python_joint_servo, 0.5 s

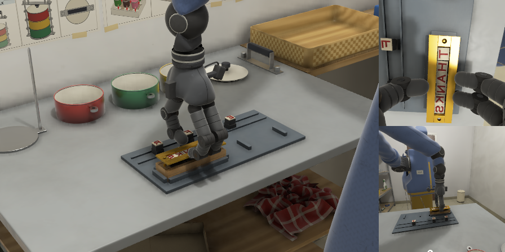R joints 117 20 -114 129 -63 12 29, 542 -7 868, -1 0 -100, -97 23 2, 34, tips 0 -30 159, 15 27 160, -15 27 160. Torso joints 567. Camera -165 803 1465, 59 -67 -45, -76 -65 -2
arm.servo_j([2.043, 0.356, -1.986, 2.251, -1.107, 0.208, 0.512])
arm.gripper.move(0.034)
arm.move_thumb(0.000, -0.030, 0.159)
arm.move_index(0.015, 0.027, 0.160)
arm.move_middle(-0.015, 0.027, 0.160)
torso.move(0.567)

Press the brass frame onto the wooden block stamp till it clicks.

arm.servo_j([2.027, 0.346, -1.993, 2.249, -1.109, 0.187, 0.524])
arm.gripper.move(0.019)
arm.move_thumb(0.000, -0.024, 0.156)
arm.move_index(0.015, 0.022, 0.158)
arm.move_middle(-0.015, 0.022, 0.158)
